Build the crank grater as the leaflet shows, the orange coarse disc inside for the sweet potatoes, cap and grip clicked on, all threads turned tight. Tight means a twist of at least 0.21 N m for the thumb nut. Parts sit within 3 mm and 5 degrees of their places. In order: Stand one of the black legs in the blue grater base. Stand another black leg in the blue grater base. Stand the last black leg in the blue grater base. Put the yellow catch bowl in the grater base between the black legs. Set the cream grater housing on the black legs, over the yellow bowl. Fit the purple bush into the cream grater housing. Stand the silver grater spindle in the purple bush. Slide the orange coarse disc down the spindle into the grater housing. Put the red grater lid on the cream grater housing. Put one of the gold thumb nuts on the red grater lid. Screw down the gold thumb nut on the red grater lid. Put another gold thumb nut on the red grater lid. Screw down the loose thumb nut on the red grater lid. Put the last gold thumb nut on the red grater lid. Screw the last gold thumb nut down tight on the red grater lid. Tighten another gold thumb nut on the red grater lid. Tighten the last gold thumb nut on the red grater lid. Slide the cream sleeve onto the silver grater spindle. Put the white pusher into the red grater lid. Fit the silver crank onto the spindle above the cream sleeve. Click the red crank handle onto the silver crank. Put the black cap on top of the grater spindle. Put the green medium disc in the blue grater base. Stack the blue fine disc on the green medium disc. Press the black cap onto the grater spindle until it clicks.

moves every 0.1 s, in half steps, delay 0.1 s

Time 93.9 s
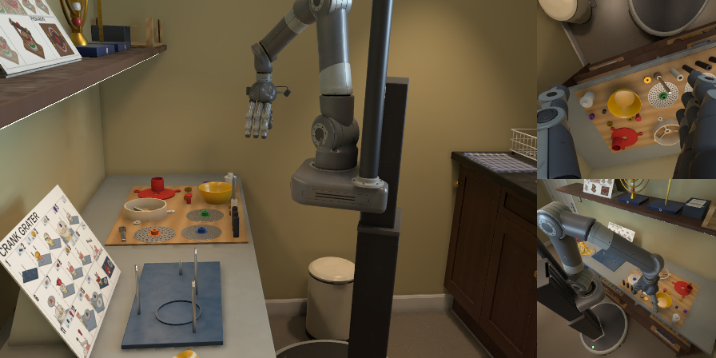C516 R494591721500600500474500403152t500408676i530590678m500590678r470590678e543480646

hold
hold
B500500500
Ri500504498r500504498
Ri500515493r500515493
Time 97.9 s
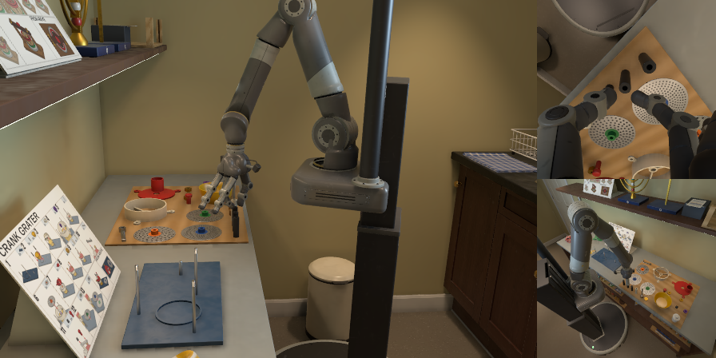C516 R473642654500600500436500423027t500473675i530623658m500523677r470623658e519485648

R500516500
R501534503
R501546503
R499550502
R500536500
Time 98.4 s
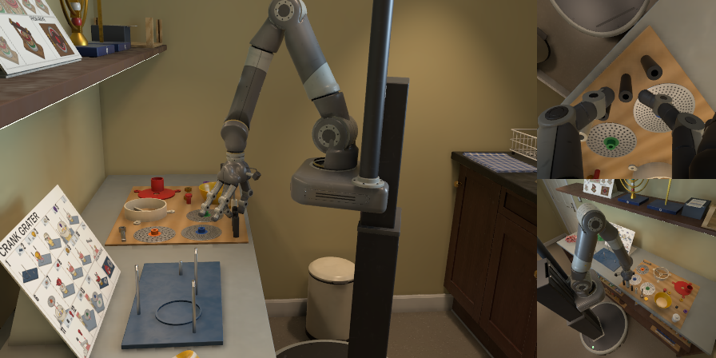C516 R473652654500600500436500424032t500471676i530624657m500527678r470624657e509490651

R500518500
R502506501
hold
hold
Rt500504500m500496500
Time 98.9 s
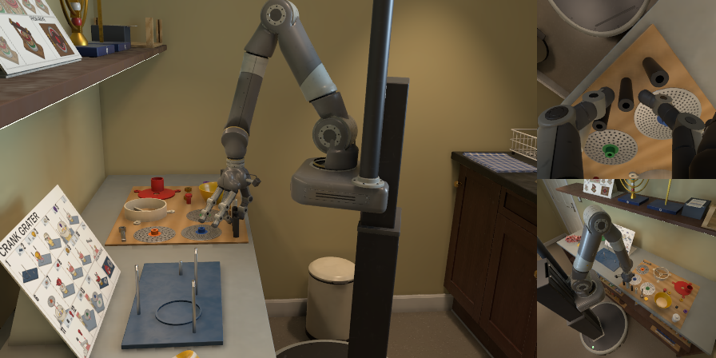C516 R473654654500600500436500424032t500471676i530624657m500527678r470624657e506492651

Rt500505500m500495500
Rt500505500m500495500
Rt500505500m500495500
Rt500502500m500498500
Rt500506498i500498502m500492497r500498502
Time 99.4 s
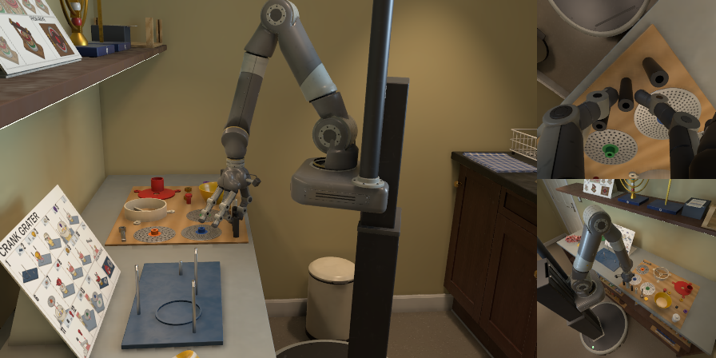C516 R473654654500600500436500423020t500477676i530624657m500520678r470624657e506492651

Rt500503500i500501500m500497500r500501500
Rt500507498i500498502m500490497r500498502
Rt500513495i500496504m500479492r500495505
Rt500518493i500491507m500472487r500491507
R500498500t500515494i500491507m500477490r500491507
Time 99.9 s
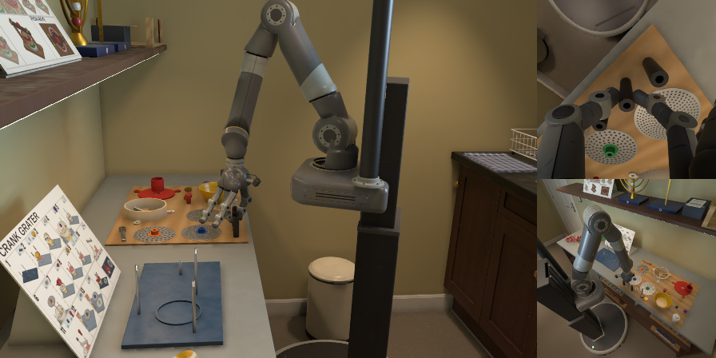C516 R473654654500600500436500423013t500480675i530619662m500517677r470618662e506492651

R500492500t500514495i500492506m500480491r500492506
R500484500t500511496i500492505m500482493r500492505
R500474500t500510497i500492505m500484494r500492505
R500470500t500509497i500492505m500486495r500492505
R500474500t500508497i500492505m500487495r500492505
